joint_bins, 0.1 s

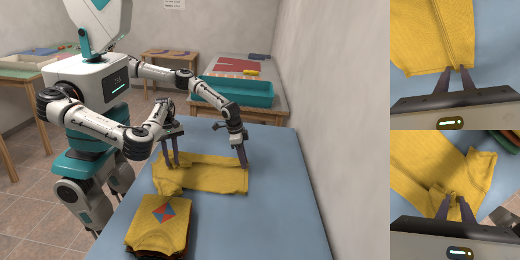R joints 77 11 -91 109 68 -99 149, 371 -14 35, 16 -13 -98, -78 -62 -5, 30. L joints 85 3 -99 44 80 -65 -136, 681 62 32, 32 0 -95, 1 100 0, 30. Torso joints 357. Base. Camera 639 -863 691, -17 86 -49, 98 21 3

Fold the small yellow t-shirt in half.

131 129 133 131 133 124 128 71 131 128 130 130 129 124 129 72 128 128 128 128
